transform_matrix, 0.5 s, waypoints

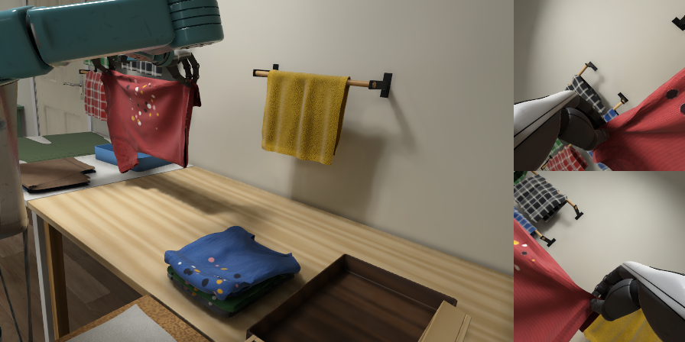R 577 -81 402, 60 14 -79, 77 17 61, 0, tips 16 43 122, 21 56 125, 4 56 124. L 570 331 402, 60 14 -79, -77 -17 -62, 0, tips 15 -41 123, 21 -55 124, 5 -55 124. Base. Camera -101 -885 462, 76 59 -28, 63 -77 8
right matrix: -0.223 0.770 0.598 0.577 0.975 0.175 0.139 -0.081 0.003 0.614 -0.790 0.402; gripper: 0.000; thumb: 0.016 0.043 0.122; index: 0.021 0.056 0.125; middle: 0.004 0.056 0.124
left matrix: 0.221 -0.769 0.600 0.570 -0.975 -0.174 0.137 0.331 -0.001 -0.616 -0.788 0.402; gripper: 0.000; thumb: 0.015 -0.041 0.123; index: 0.021 -0.055 0.124; middle: 0.005 -0.055 0.124
base: 0.000 0.000 0.000

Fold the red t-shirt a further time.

right matrix: -0.224 0.770 0.598 0.608 0.975 0.175 0.139 -0.108 0.003 0.614 -0.789 0.396; thumb: 0.017 0.054 0.117; index: 0.021 0.047 0.121; middle: 0.004 0.055 0.123
left matrix: 0.222 -0.768 0.600 0.602 -0.975 -0.174 0.137 0.303 -0.001 -0.616 -0.788 0.396; thumb: 0.017 -0.053 0.118; index: 0.020 -0.045 0.120; middle: 0.005 -0.051 0.122
